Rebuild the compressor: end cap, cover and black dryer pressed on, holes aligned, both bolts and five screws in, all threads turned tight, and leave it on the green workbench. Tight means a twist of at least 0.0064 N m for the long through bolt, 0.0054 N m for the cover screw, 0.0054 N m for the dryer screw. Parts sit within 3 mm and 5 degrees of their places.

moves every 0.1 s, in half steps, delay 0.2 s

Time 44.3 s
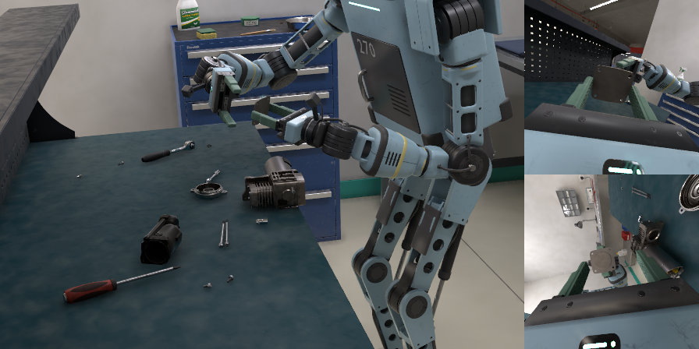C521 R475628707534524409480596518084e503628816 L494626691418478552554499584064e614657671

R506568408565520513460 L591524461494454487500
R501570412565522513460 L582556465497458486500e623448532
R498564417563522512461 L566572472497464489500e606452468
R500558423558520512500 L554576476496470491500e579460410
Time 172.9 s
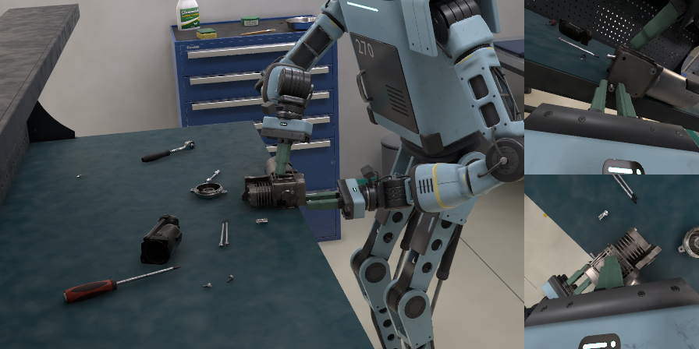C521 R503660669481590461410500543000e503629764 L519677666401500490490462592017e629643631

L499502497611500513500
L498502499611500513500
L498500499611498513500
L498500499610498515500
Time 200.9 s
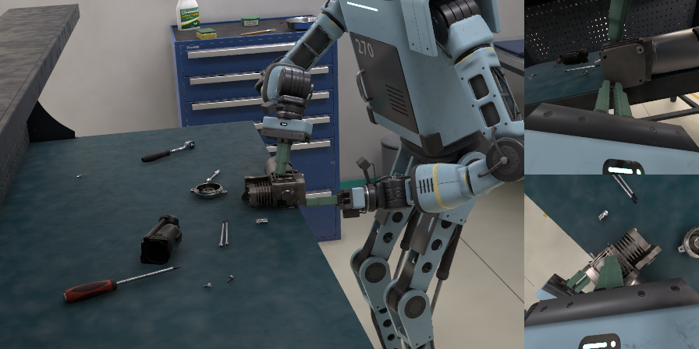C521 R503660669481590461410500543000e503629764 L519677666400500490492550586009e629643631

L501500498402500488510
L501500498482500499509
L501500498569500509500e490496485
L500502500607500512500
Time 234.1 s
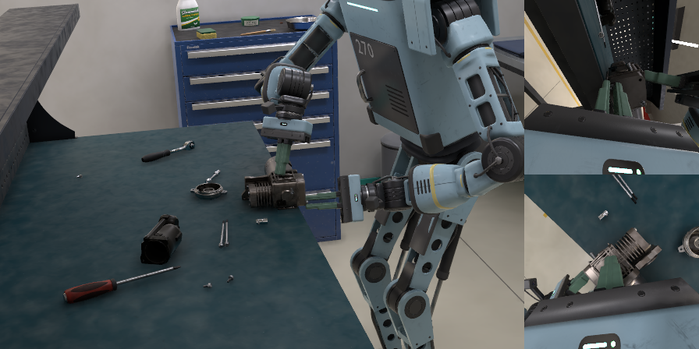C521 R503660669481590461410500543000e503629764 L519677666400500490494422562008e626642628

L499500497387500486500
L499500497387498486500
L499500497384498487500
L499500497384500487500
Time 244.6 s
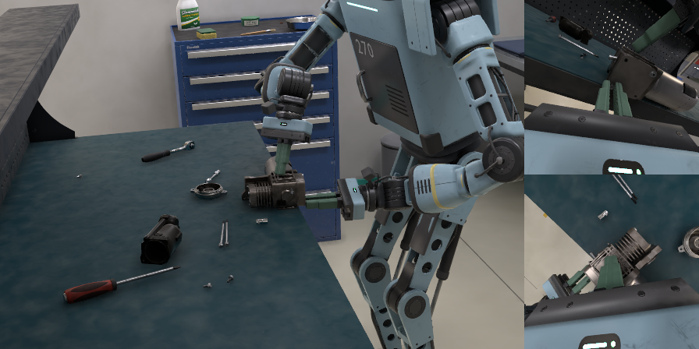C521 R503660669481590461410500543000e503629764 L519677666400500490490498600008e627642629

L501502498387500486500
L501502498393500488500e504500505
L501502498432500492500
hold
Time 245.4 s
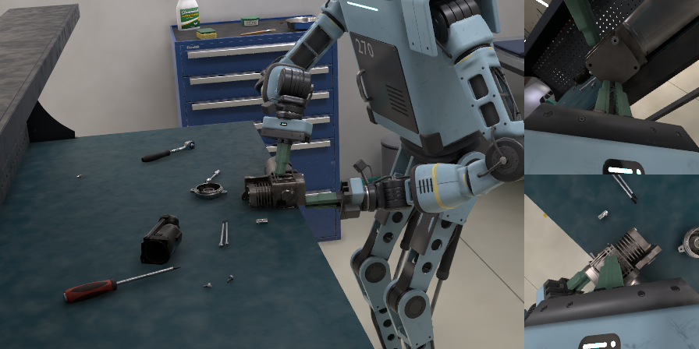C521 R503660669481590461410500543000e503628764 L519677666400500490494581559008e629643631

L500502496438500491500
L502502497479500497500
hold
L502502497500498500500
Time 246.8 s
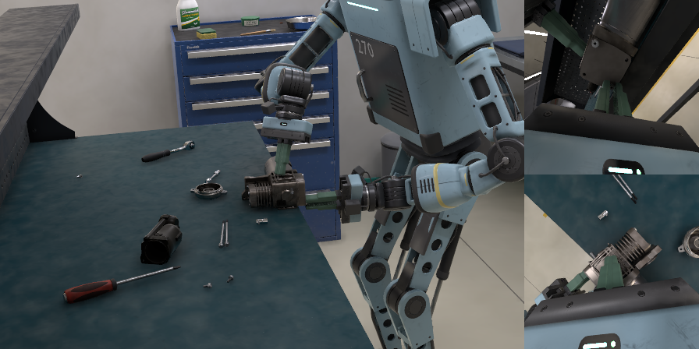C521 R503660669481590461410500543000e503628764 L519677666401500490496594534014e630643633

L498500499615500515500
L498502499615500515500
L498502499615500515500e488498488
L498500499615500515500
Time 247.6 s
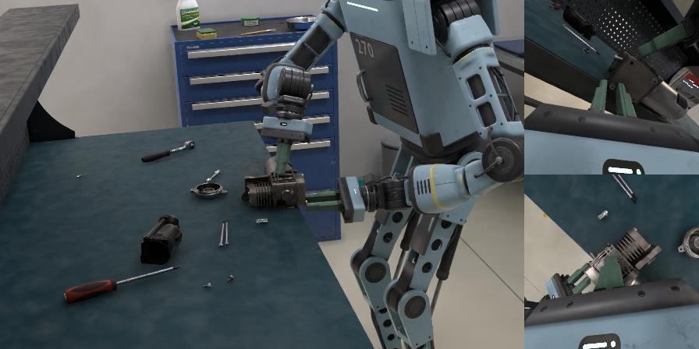C521 R503660669481590461410500543000e503629764 L519677666401500490492441580017e626642628

L498500499613500514500e491496492
L498500499613500514500
L501500498615500515500
L499502497615500515500
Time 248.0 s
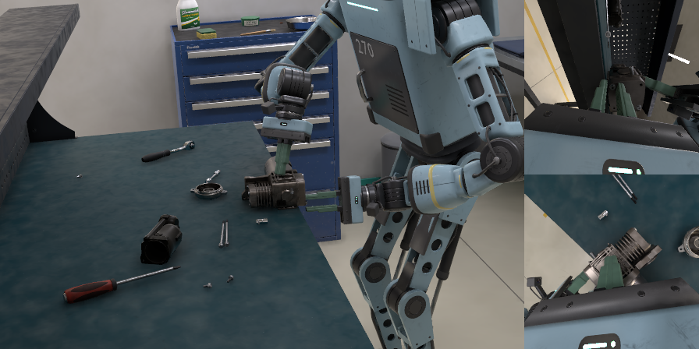C521 R503660669481590461410499543000e503628764 L519677666401500490499400507017e625641627

L498502499613500514500
L498502499613500514500
L498500499615500515500e492498490
L498500499615500515500
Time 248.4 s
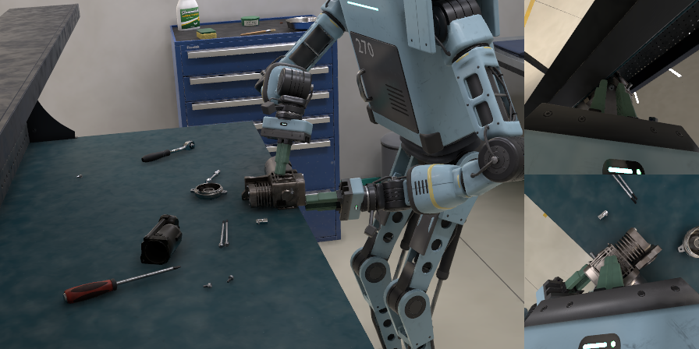C521 R503660669481590461410500543000e503628764 L519677666401500489508430429017e624641627

L498502499615500515500
L498500499606500514500
L500500500565500508500
hold
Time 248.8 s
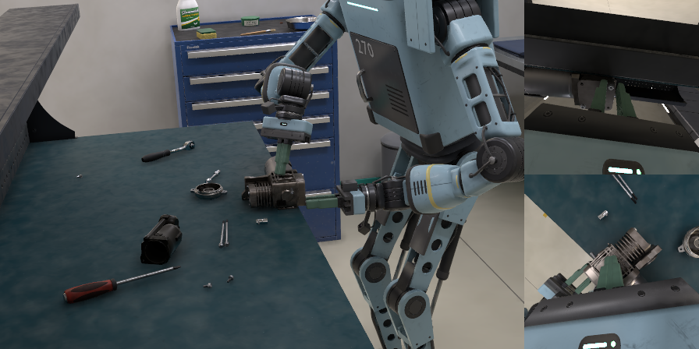C521 R503660669481590461410500543000e503629764 L519677666401500489511510401017e623641625

L498502499504500500500
hold
hold
L500500500449502495482
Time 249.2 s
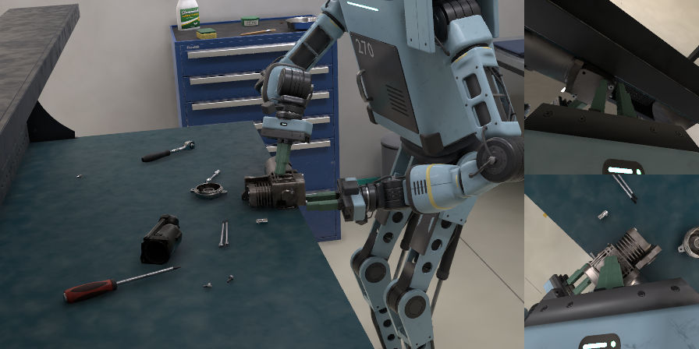C521 R503660669481590461410500543000e503629764 L519677666401500489510529405017e623641626

L500500500399502489500
L501500498385500485500e501498498
L500502500385498485500
L498502499387498486500
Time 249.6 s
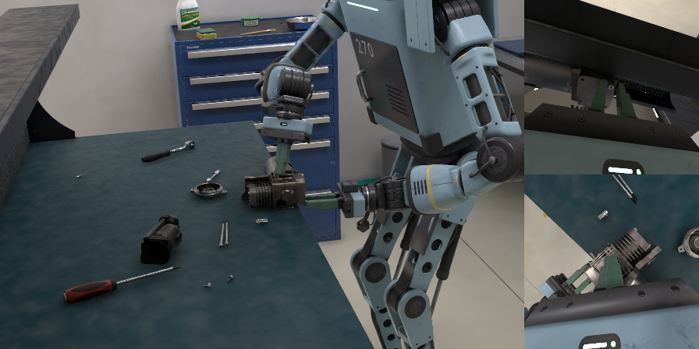C521 R503660669481590461410500543000e503628764 L519677666400499490510481402017e623641625

L499502497387500486500
L499502497385500485500
L498502499385498485500
L498502499387498486500
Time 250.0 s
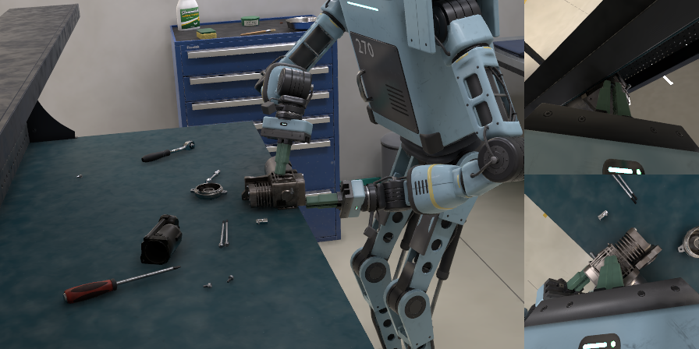C521 R503660669481590461410499543000e503628764 L519677666400499490506419442006e624641626

L498502499387498486500e502502501
L498502499387498486500
L498502499385500485500
L499502497385500485500
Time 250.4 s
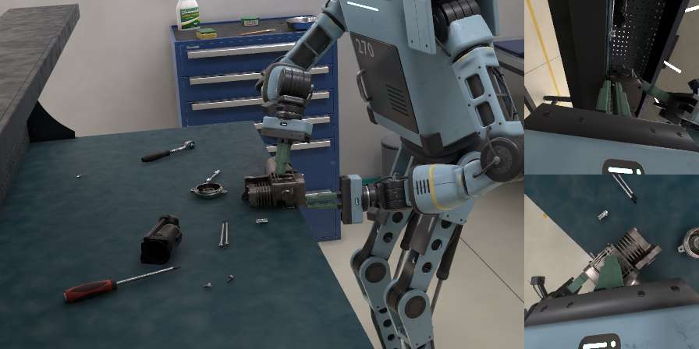C521 R503660669481590461410499543000e503629764 L519677666401499490498403525007e625642627

L499502497385500485500
L499502497385498485500
L498502499385498485500
L498502499385500485500
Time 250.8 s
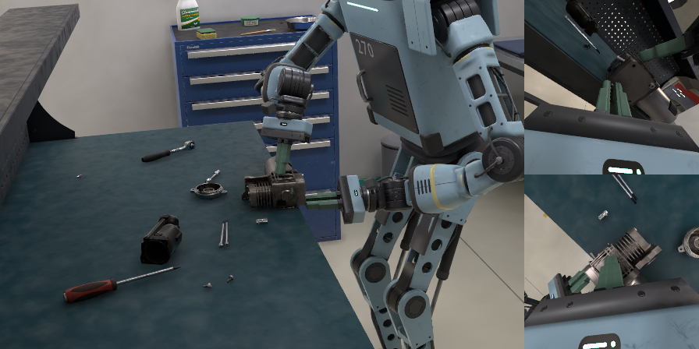C521 R503660669481590461410500543000e503629764 L519677666400499490491467594007e627642629

L499502497385500485500e502500504
L499500497387500486500
L499502497393500488500
L498502499432500492500
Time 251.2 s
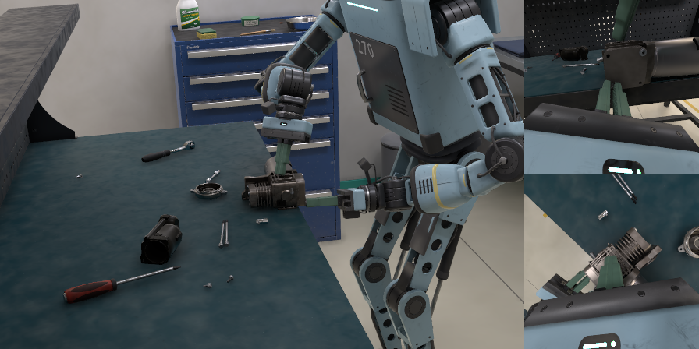C521 R503660669481590461410499543000e503629764 L519677666401500490491541591007e629643631

hold
L500502500497500498500
hold
hold
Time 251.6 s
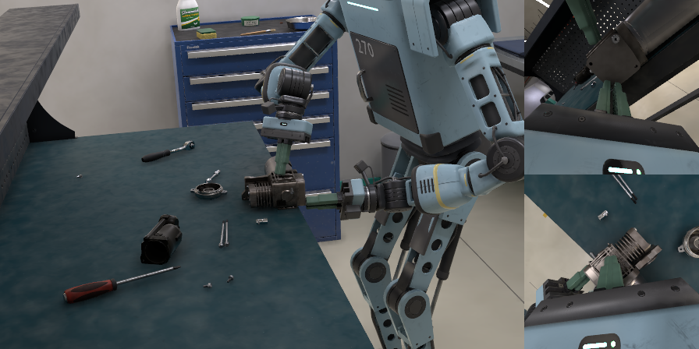C521 R503660669481590461410499543000e503628764 L519677666400499490493581558006e630643632

L499502502455500494500
L499500502416498489500
L498502503438500491500
hold
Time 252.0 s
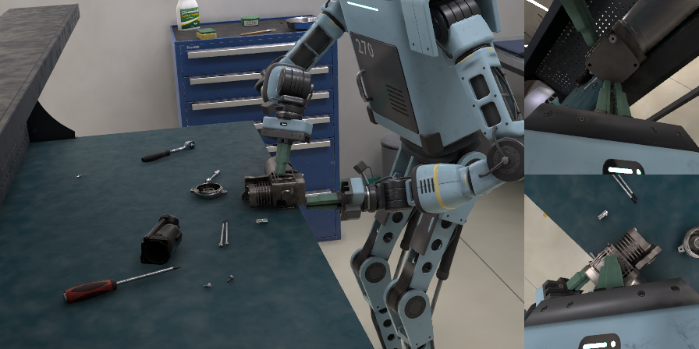C521 R503660669481590461410499543000e503628764 L519677666401499490495592538007e631643633

hold
L497502501498500499500
hold
hold
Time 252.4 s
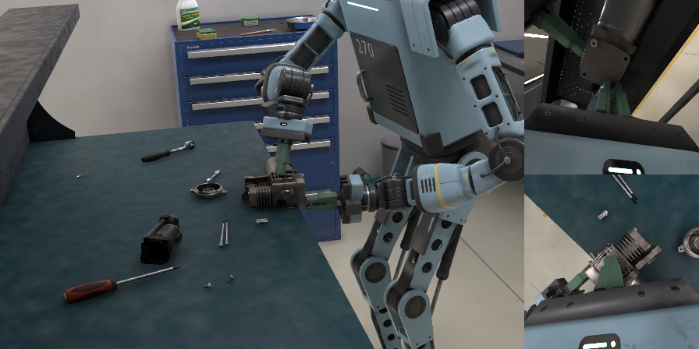C521 R503660669481590461410499543000e503628764 L519677666401499490497598521007e631643634

L498500499500500500500
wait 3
L498500499500500500511
hold
hold
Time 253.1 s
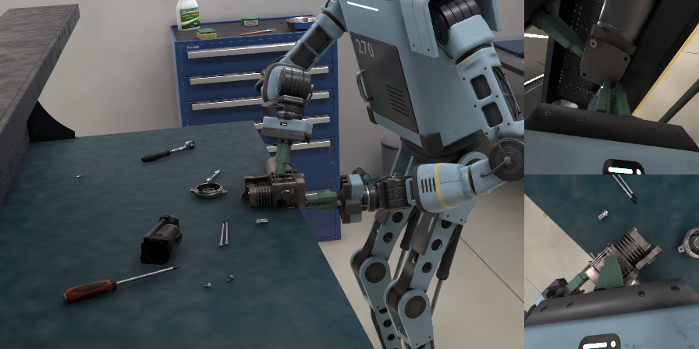C521 R503660669481590461410499543000e503628764 L519677666401500489497598520007e631643634

hold
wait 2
R498482508503502499540 L522502502501502498500
R492444521503504499500 L544500501505502499500
R476440548500508500500 L538484483523508497500
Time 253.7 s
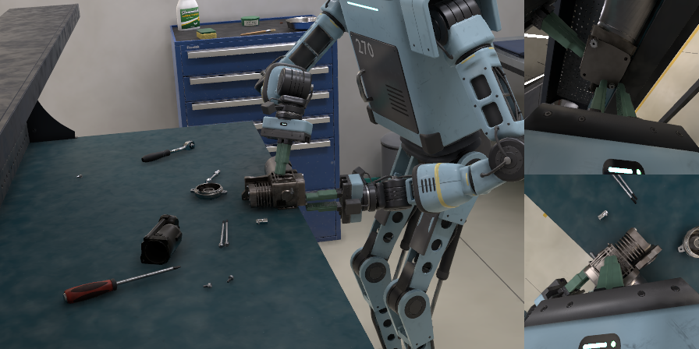C521 R503660669481590462410500543000e503628764 L519677666401500489497598520018e631643634

R462470580500512500500 L518468462543514495500
R451492594497516501500 L497456442558520493500
R450496596497516501500 L484448432567524489500
R455498587500516500500 L484450437564522490500
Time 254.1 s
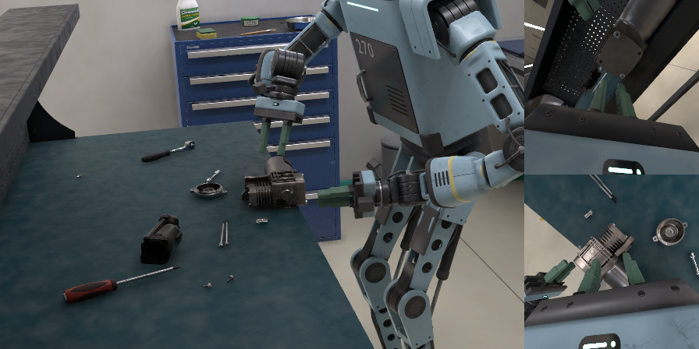C521 R495650685477590463414499551040e497627776 L525671658400506500505588548018e635631619

R462500575500514500500 L487456443556518492500
R465500570500512500500 L489460449553516492500e470420438
R467498567500512500500 L489460452551516493500
R468498562500510500500 L489462452546516493500
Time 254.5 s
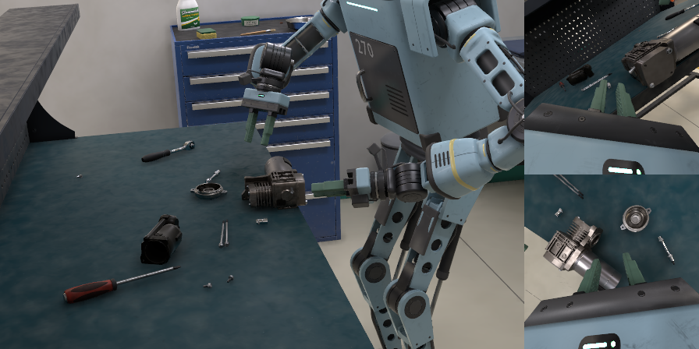C521 R487649701473590465419499559040e496627790 L522661647402510518520562576018e632616605

R470500559499510502500 L490464454546514493500
R470500559499510502500 L490464454546514493500
R469498560500510500500 L492462455546514493500
R468498562500510500500 L490460454548514494500
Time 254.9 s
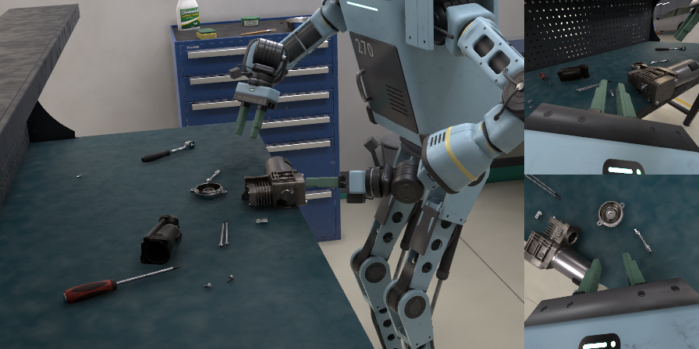C521 R480648716469589466425499566040e497625807 L520652635406506534534526590018e625598595

R474500552500510500500 L491468460541512494500
R486500527 L496484479521508496500
L499496495507502500500
R501502498500500500500
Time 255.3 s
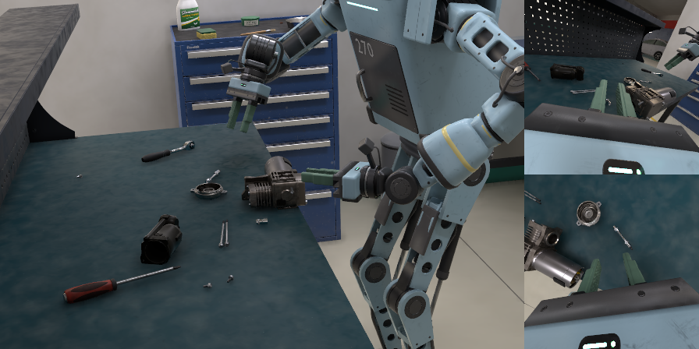C521 R475648727467589468430499571040e498623817 L518645628410501543543500590018e624593593

hold
B500500502
B501499508
R500500500 B502498518
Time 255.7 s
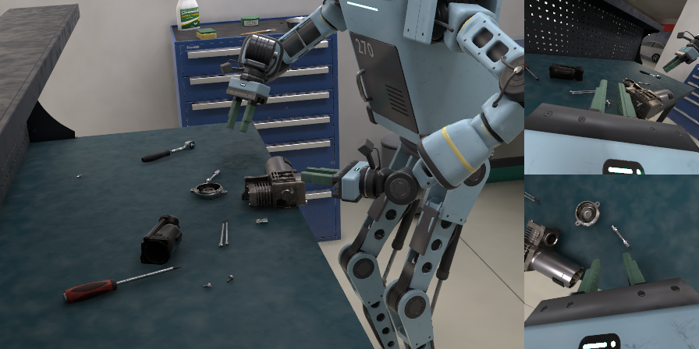C521 R475648726467589468429499571040e498623817 L518645628410500543543500590018e624594593

B504498530
B505497540
B506496549
B507496557
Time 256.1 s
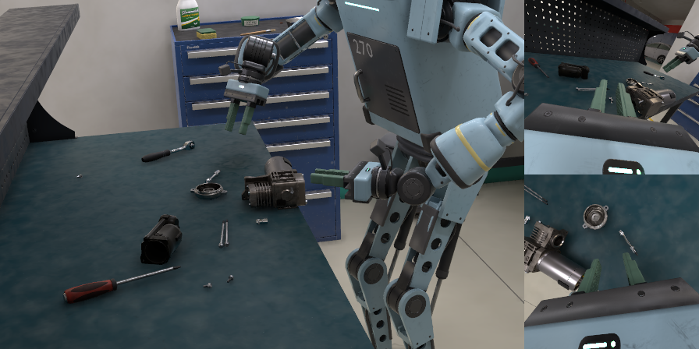C521 R474648717470589465424499565040e490623809 L525645622406500535535500594018e634594597

B508496565
B508495570
B509495574
B509495576
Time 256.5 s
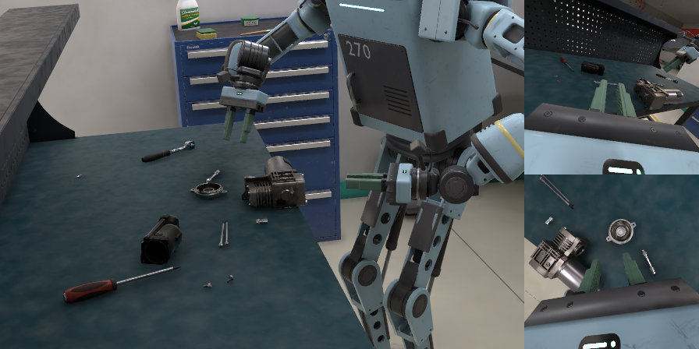C521 R476648696477589460413499549040e473623789 L544645612401500516516500599018e656594609

B509494578
B510494577
B510495575
B509495571
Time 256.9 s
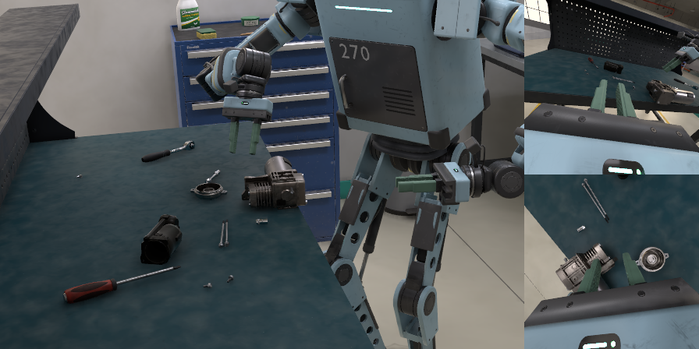C521 R483648671487589456404499527040e459623760 L570645606400500492492500600018e679594628

B508495566
B507496559
B506497551
L500500500 B505497542
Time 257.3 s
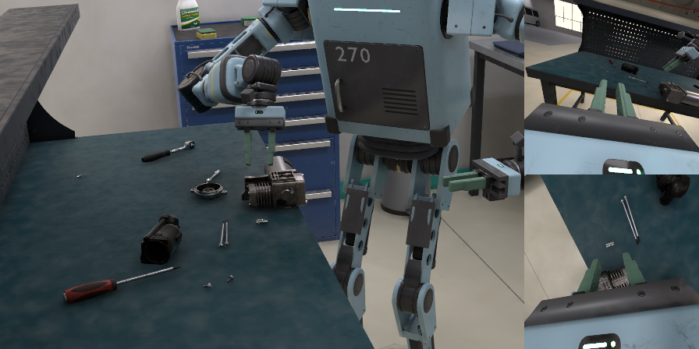C521 R494648651496589454400499506040e452623733 L592645605404500472472500596018e694594649

B503497532
B502498522
B501499511
hold
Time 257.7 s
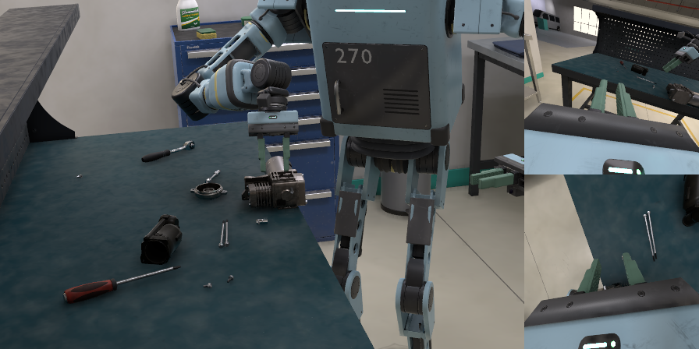C521 R501648642501589454400499496040e451623720 L603645607407500462462500593018e700594661

hold
hold
hold
R500498500 L500498500
hold
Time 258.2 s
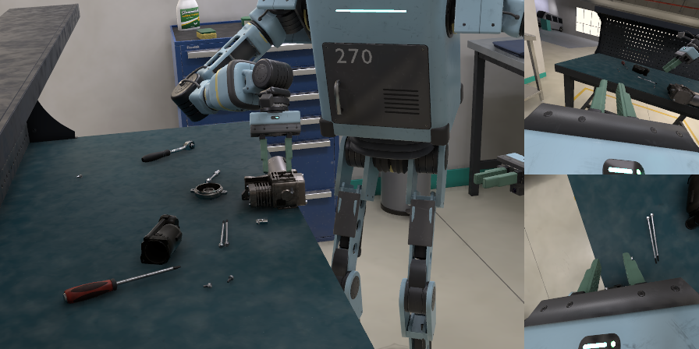C521 R502648641501589454400499495040e451623719 L604645607408500462462500592018e701594662

R500496500e496512491 L500498500e503498495
Re496522484 L500498500e505496491
Re494530478 Le504496489
R499492497e495528474 Le504492489
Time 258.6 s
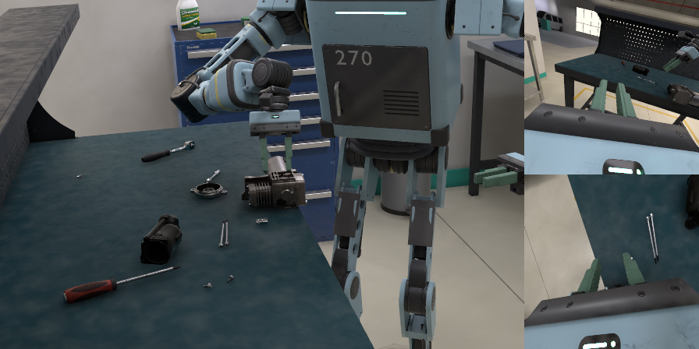C521 R502648641501589455400499495040e450626717 L604646607408501462462499592018e701594661

Re497534470 Le503494488
Re496536467 L500496500e503492488
Re496536467 Le500492488
R500498500e499534467 L499498502e497492489
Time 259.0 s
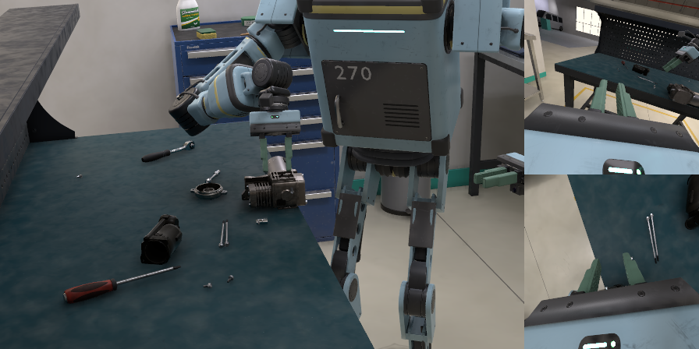C521 R502647641501589454400499495040e449633711 L604645607408500462462499592018e702592658

R501500498e500530469 Le496494491
Re500526472 Le497494493
R498500499e500522477 L500500500e496496495
R500502500e500518484 Le496498495
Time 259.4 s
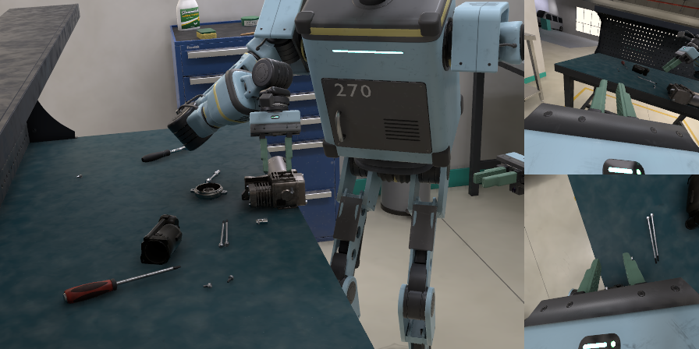C521 R502647641501589454400499495040e449640705 L604645607408500461461499592018e701590656

Re502512489 L500502500
R500502500
hold
hold
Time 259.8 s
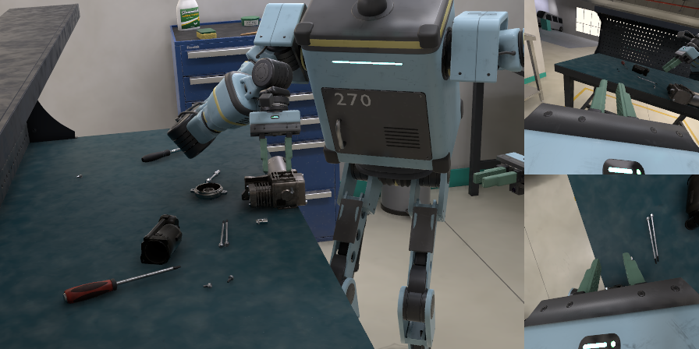C521 R502648641501589454400499495040e449643702 L604645607408500461461499592018e700590656

hold
hold
R492502505
R452506522504492505500
R407512542509482508500
